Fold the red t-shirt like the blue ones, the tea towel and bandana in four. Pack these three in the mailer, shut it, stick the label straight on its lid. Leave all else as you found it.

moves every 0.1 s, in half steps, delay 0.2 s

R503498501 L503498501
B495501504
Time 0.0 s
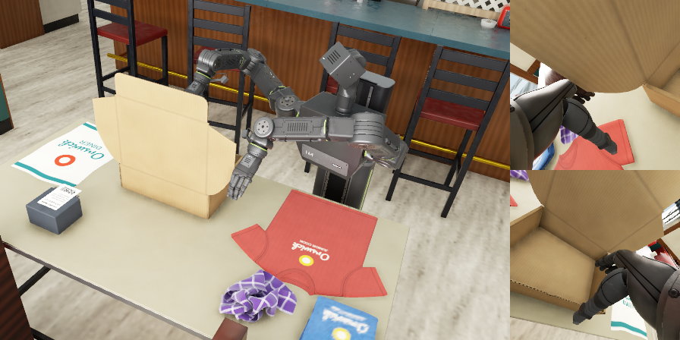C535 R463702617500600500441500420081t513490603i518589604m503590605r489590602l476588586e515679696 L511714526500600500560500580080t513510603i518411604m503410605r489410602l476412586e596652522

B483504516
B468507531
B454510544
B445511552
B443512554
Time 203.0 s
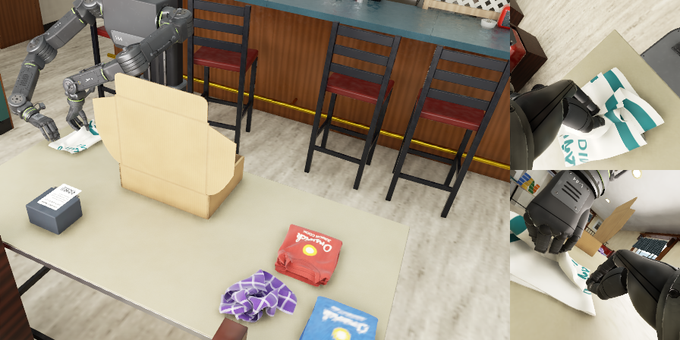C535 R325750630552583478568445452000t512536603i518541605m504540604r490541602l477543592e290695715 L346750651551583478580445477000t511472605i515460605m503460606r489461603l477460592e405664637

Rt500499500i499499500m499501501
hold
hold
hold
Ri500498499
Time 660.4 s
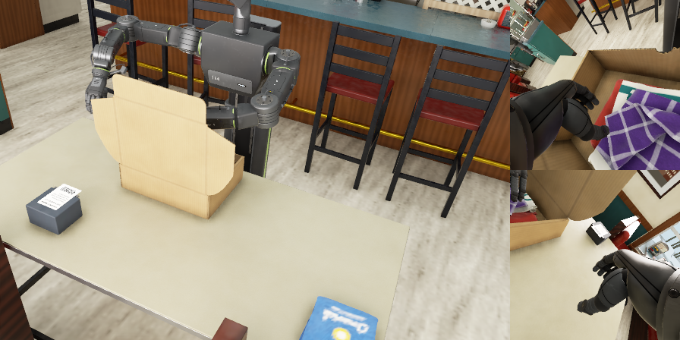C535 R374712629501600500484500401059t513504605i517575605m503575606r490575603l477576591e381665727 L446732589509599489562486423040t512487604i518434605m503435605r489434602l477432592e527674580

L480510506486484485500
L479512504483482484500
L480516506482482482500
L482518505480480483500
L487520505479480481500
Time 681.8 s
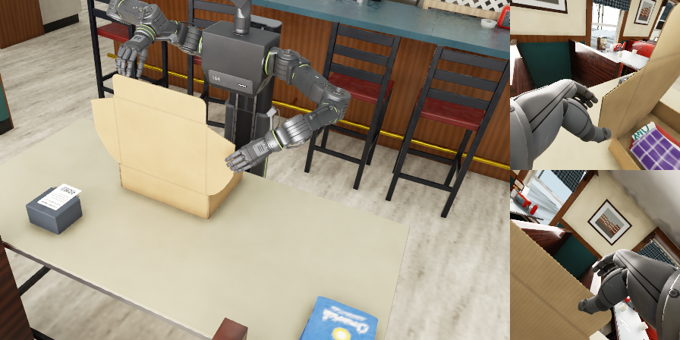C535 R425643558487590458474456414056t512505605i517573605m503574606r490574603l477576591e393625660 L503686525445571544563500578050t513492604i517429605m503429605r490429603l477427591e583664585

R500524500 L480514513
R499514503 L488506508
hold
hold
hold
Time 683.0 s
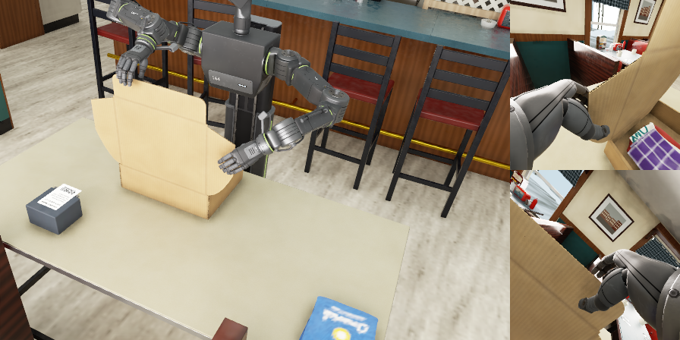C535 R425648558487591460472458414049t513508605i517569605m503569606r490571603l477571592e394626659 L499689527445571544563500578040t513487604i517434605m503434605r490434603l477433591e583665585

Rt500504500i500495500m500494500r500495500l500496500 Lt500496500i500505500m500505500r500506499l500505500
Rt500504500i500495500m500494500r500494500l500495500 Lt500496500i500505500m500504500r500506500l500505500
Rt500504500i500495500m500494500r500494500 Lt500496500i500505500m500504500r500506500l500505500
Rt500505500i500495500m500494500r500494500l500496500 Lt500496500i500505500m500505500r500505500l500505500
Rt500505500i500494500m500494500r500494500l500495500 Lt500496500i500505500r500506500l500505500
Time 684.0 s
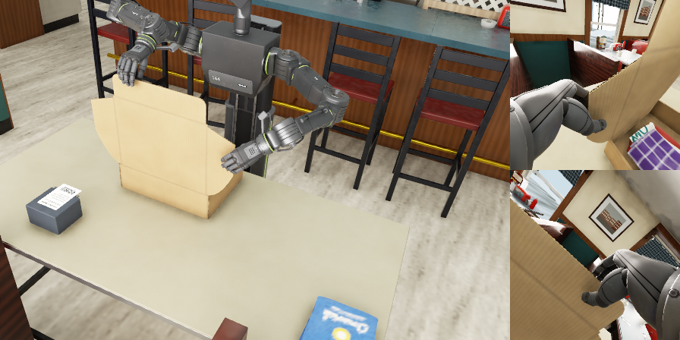C535 R425648558487591460472458414021t513519605i517553606m503552606r490554603l477557592e394626659 L499689527445571544563500578016t513476605i517449606m503447605r490451602l477448592e583665585

Rt500506499i500494499m500494499r500494500l500495500 Lt500495500i500506500m500505500l500505500
Rt500506499i500494499l500495500 Lt500495500m500505500
Rt500506500r500495500l500495500 Lt500499500i500502499m500505500
Rt500502500i501500500r500494500l500493500 Lt500496499i500504499m500500499r500503500l501503500
Rt500507498i500498499m500498499r500494500l500492500 Lt501491497i500507498m500500499l500503500
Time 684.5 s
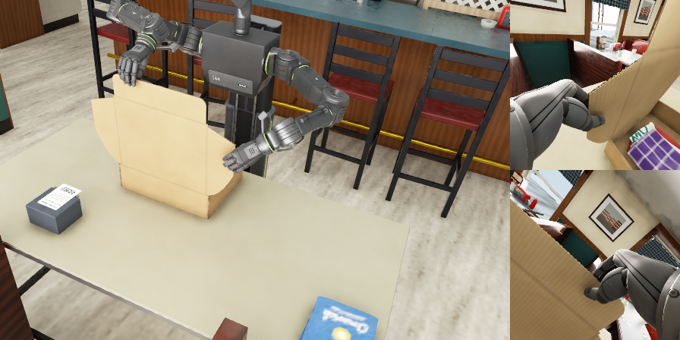C535 R425648558487591460472458414004t513527604i517544605m503543605r490545602l477549592e394626659 L499689527445571544563500578003t513470605i517455606m503454605r490458602l476456592e583665585

Rt501512495i500494497m500497498l500494500 Lt501485494i499510496m500501498
Rt501515494i499493497r500497498l501498499 Lt501484494i499511496
Rr500497498l502497499 Lm500503499r500502500l500501500
Rt501515495i499494498m500497499 Li500512495r500503498
Rl502498499
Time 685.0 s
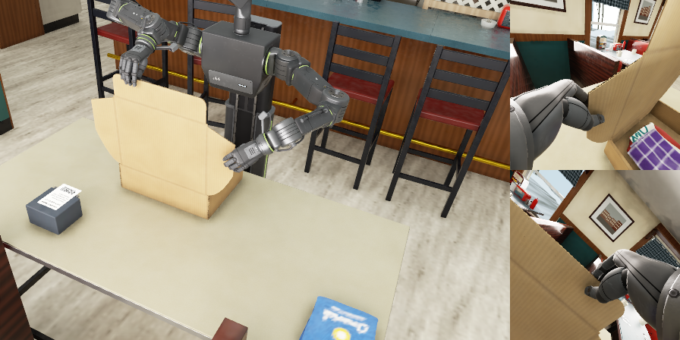C535 R425648558487591460473458414000t513529604i518542604m503541604r489540603l476543592e394626659 L499689527445571544563500578000t513468604i517455606m503457603r490460603l476459592e583665585

Rl502497499 Lr501503498
Lr501501500
Rl502498499
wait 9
Li496513495
hold
hold
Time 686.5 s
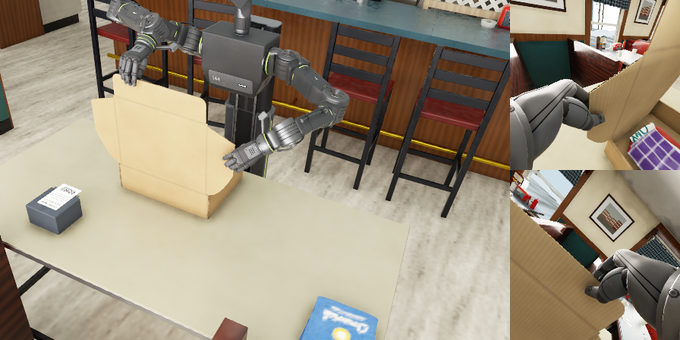C535 R425648558487591460473458414000t513529604i517542604m503541604r489540602l476543592e394626659 L499689526445571544563500578000t514468604i520456606m503458603r490461602l476460592e583665585

Li502510496r500502499
hold
hold
hold
hold
hold
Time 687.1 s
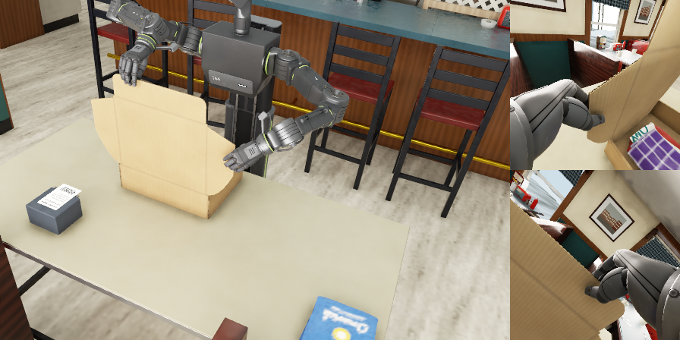C535 R425648558487591460473458414000t513529604i517542605m503541604r489540602l476543592e394626659 L499689526445571544563500578000t513469605i518457606m503458603r490462602l476460592e583665585

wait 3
R501498506497500499500
R504498512494498501500
R506500521486496503500t500515495i500495498r501496498l501498499
R508502529480494506500
R511506535474490506500
R512510537471486508500
R512514537468484507500
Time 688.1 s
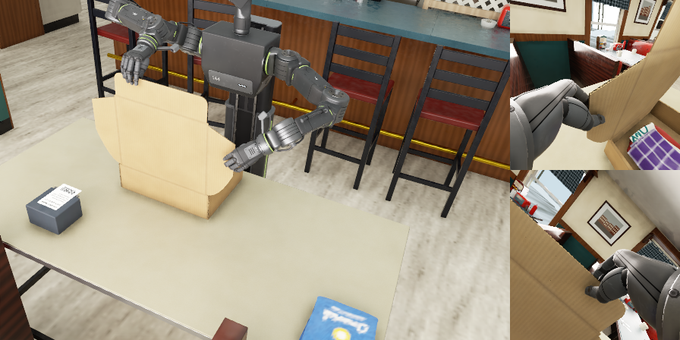C535 R426648561486587453476451416000t513529604i518542605m503541604r489539602l476542592e392627661 L499689527445571544563500578000t513469605i518458605m503458603r490462602l476460592e583665585

R511518535468482507500 L499498503
R509522531467480506500i499491496m501498499
R507526528469478505500
R506530524468478503500
R505532522468478503500t500511496i499490496m500496498e471560531
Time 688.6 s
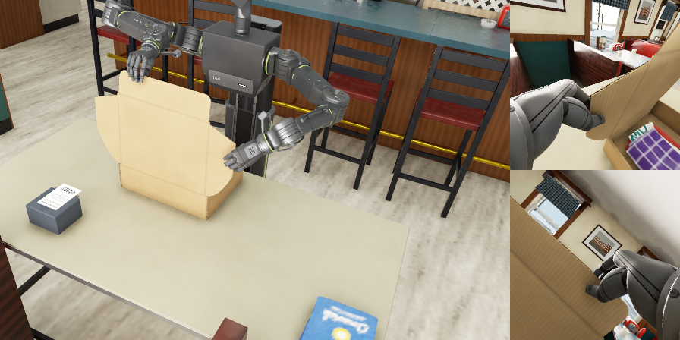C535 R429649567489574434488433427000t513531604i518546606m503541605r489539602l477541591e385634668 L499689527445571544563500578000t513470605i518458605m503458603r490461602l476460592e583665585

R503536519467480501500
R501538515467480501500t501510496i499488496r501498500
R500538513471480501500
R500536509473482500500
R499530507480486501500
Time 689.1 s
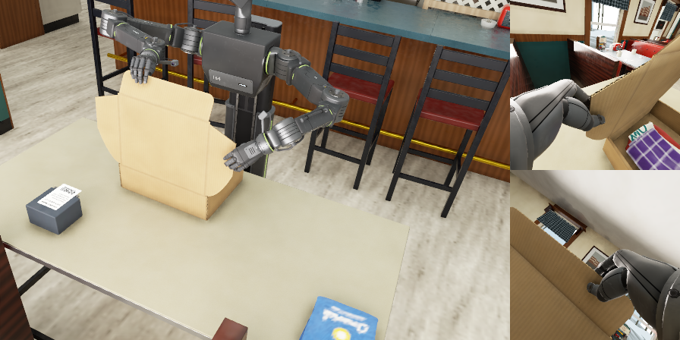C535 R430653571498557418498418443000t513536602i518549606m503543605r489539602l477541591e379645674 L499689527445571544563501578000t513470605i518458605m503458603r490461602l476460592e582665585

R499524503487490500500 Lt500483494i499508497
R498518501493494499500t500505499m501493497r501496498
hold
hold
R498512496
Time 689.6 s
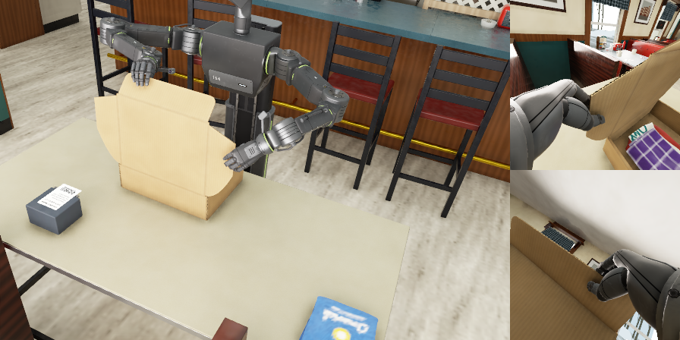C535 R431655572504547412503412453000t514537602i518549607m502544606r489540603l477541591e377654678 L499689527445571544563500578000t513469605i518458606m503458603r490461602l476460592e582665585

hold
hold
R498512496499500498500 Lt500487495i499507497
R499514498497498499500t499506498 Lt500495498i499503499r500501500
R497520499490496498500 Lt500501500i500499500m500499500r500499500
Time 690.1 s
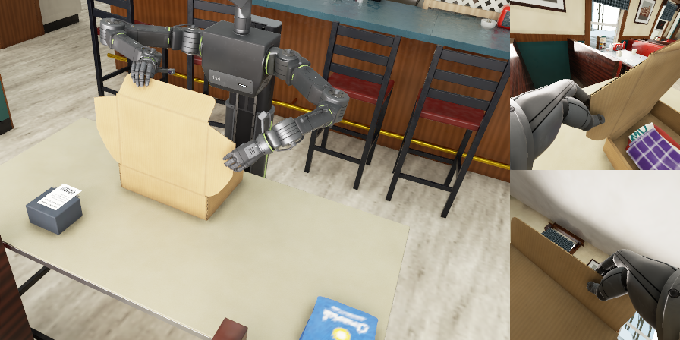C535 R431656572505546411503411454000t514537602i518549607m502544606r489540603l477541591e377654678 L499689527445571544563500578000t513469605i518457606m503458603r490461602l476460592e582665585

R498524501486494498500 Lt500501500r500498500l500498500
R499530503480492497500 Lt500501500i500498501m500497500r500497500l500497500
R499534503478490496500 Lt500501500i500497501m500497500r500497500l500497500
R499536503475490495500 Lt500504499i500493500m500494500r500494500l500495500
R498536501473490496500e502554499 Lt500509499i500485498m500488501r500483501l499485500
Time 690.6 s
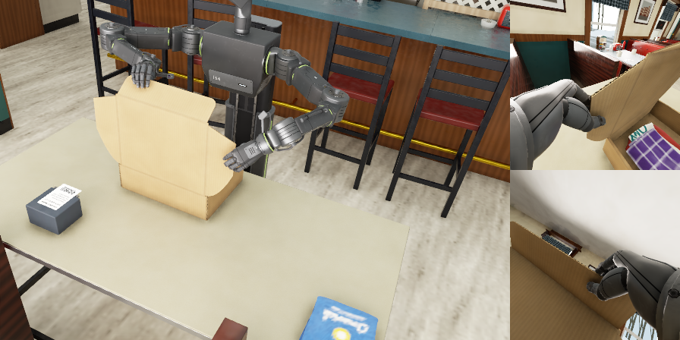C535 R431658573509536407504407464000t514536603i518548606m502544606r489540603l477541591e376661679 L499689527445571544563500578004t513472605i518455606m503456603r490459602l476457592e582665585

R498536501473490496500t498508496i499490496e504550495 Lt500513500i500478497m500485502r500481500l500482500
R497536499472490494500e505546493 Lt500514500i500480498m500484502l500481500
R498536501475490495500 Lt500508500i500490500m500489501r500491499
R498532501477492494500i500493498r502493497l500501500 Li500498501r500493500l501492500
R498528501482494496500 Lm500497500r500495500
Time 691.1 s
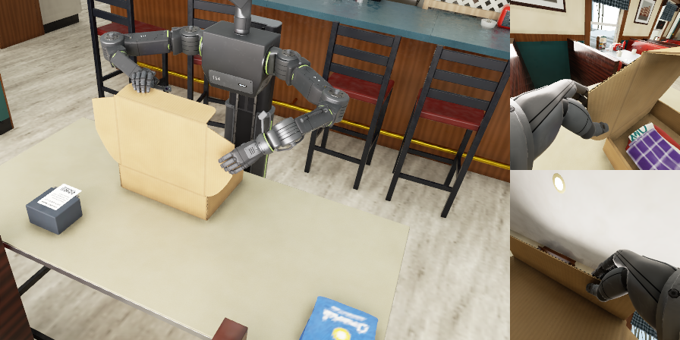C535 R431663573516517403503402483000t513533603i517545605m502544606r488542604l477541591e377670678 L499689527445571544563500578039t513486605i518433604m503437605r490439602l476436592e583665585

R498522501489494496500t499512495i500496499m501494497
R499516498494496496500 Li500501500
R499510498
hold
hold
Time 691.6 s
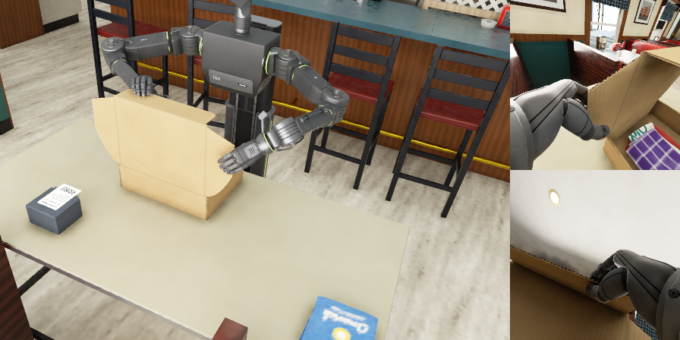C535 R431665574519508402503400493000t513532603i517544605m502544606r488543604l477542591e378674677 L499689527445571544563500578040t513487604i518434605m503434605r490434602l477432592e583665585

Rt500513495i500498499r503491496l499500500
hold
hold
hold
L500500500
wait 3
R500510500501498497500
R499512498498498496500t501514494i500499499r502491495
R496518497494498496500
R495524496488496495500
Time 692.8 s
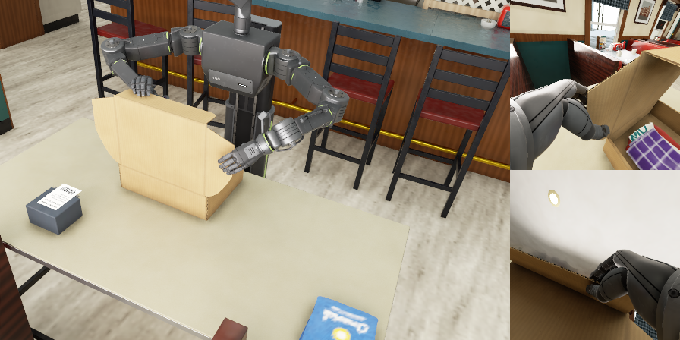C535 R431665573519507402503400493000t513532604i518544605m502544606r489543604l477543591e378674677 L499689527445571544563500578040t513487604i518434605m503434605r490434602l477432592e582665585

R495530494483494493500 L500500500
R494534492478494493500
R493536490476494492500t501514495i499492498m501495498r503491496l499499500
R494536488476494492500
R494534488478494491500
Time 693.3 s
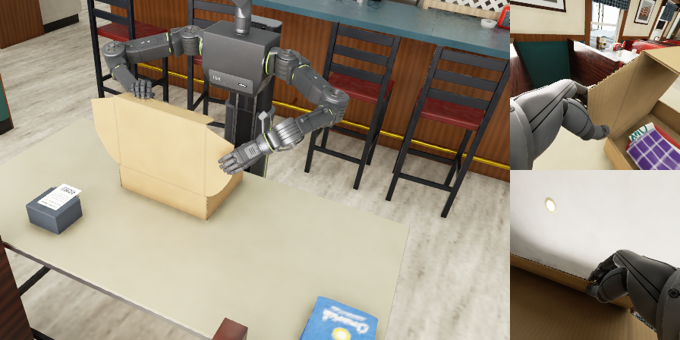C535 R430669573521496402501400505000t512531604i518543604m502544606r488545604l477544592e380679674 L499689527445571544563500578040t513487604i518434605m503434605r490434602l477432592e582665585

R494532488482494491500i500497499r502491496
R495526489487496493500t503516494i500499499m501496498
R495522491493496495500
R497518495497498495500t505516494r502489495
hold
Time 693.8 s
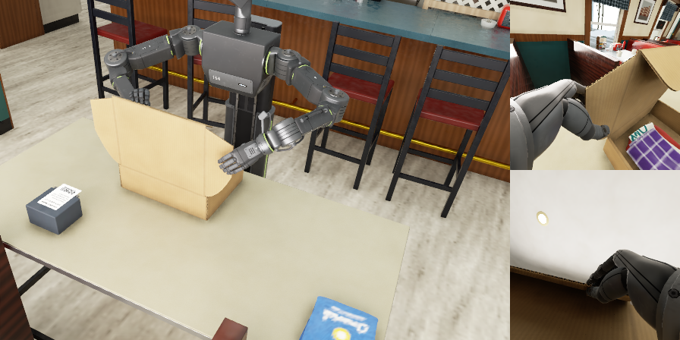C535 R429672571523481405498402519000t510529604i517540604m503544607r488547605l477548593e382683669 L499689527445571544563500578040t513487604i518434605m503434605r490434602l477432592e582665585

Rt506517494i501500500r502489495
hold
Rt507517493
Ri499500500
Rt504509497i499500500m500498499r501494498l500497499
R500508500507498496500t499500500i500499500m500499500r500499500l500499500
R499502503510498497500t500499500i501501500m500501500r500501500l500501500
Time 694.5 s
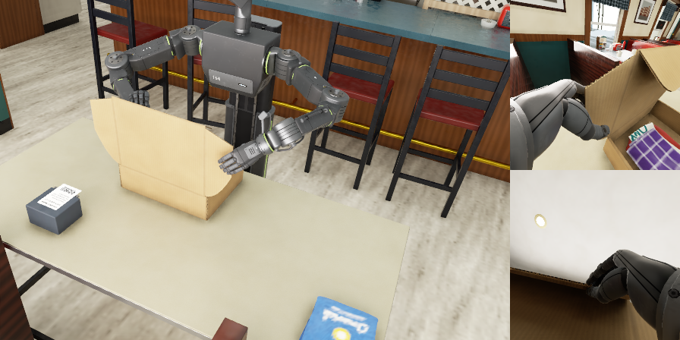C535 R429673570523478405497403522001t510530604i517541604m504545607r488549605l477550593e383685668 L499689527445571544563500578040t513487604i518434605m503434605r490434602l477432592e582665585

R500494504513498498500t500498500i501501499m500501499r500501499l500501500
R502486508513498500500t500497500i500502500m500501499r501501499l501502499
R504480512516500501500t500497500i500503500m500502499r501501499l500502499
R503476514517500503500t501492500i501512500m501510498r501506499l500509498
R502474513520502503500t502488500i501519499m501513497r501510498l500512498
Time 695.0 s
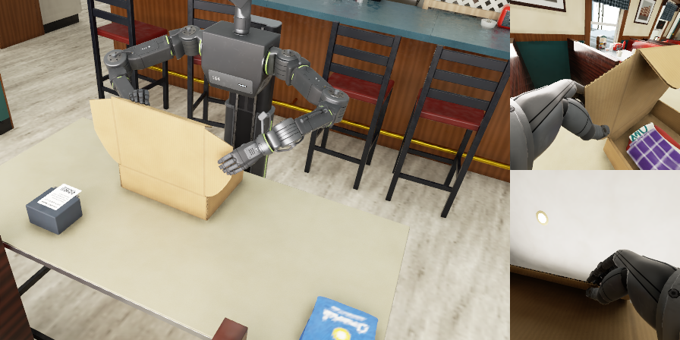C535 R429672571524484404497401516007t510527604i518544604m503549607r488553605l478553593e382683670 L499689526445571544563500578040t513487604i518434605m503434605r490434602l477432592e582665585

R502474513521502505500t502484500i500524498m501518497r501516498l500512499
R503474514521502505500t502482500i499528497m500518498r501511499l499516499
R502474517521502505500t501484500i497520499m499516500r500514499l499514499
R503474519521502505500t501491500i499507501m499509501l500511498
R501478520520500503500t500497500i499498502m499503501l500506498
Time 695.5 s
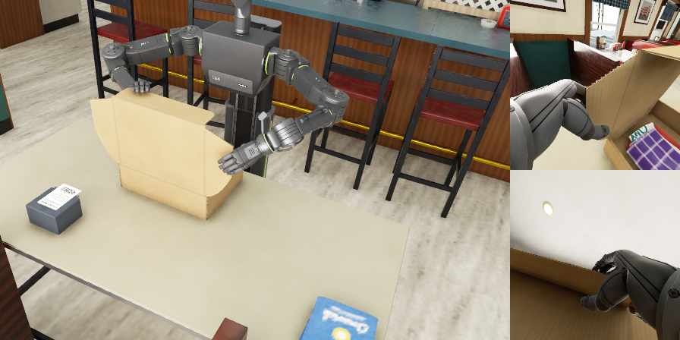C535 R430667573523499403500400501057t512506604i518578603m504573604r490570603l477574591e378677676 L499689526445571544563500578040t513487604i518434605m503434605r490434602l477432592e583665585

R501482524518500504500i500495502l500504499
R499486525515500503500l500500501
R498488528513502503500l500498501
R498488528511502504500
R497490529510500502500
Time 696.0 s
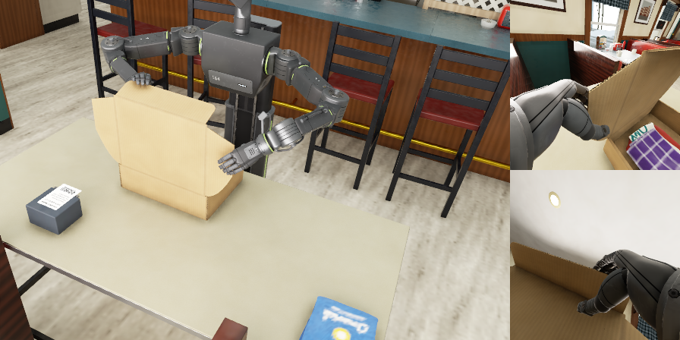C535 R430664577522512403503401489060t512503604i517576605m503576605r489576602l477579590e376673683 L499689526445571544563500578040t513487604i518434605m503434605r490434602l477432592e583665585

R496492527510500502500
R494494528510500502500
R494494528508500503500
R492494529508500503500
R493496526508500503500
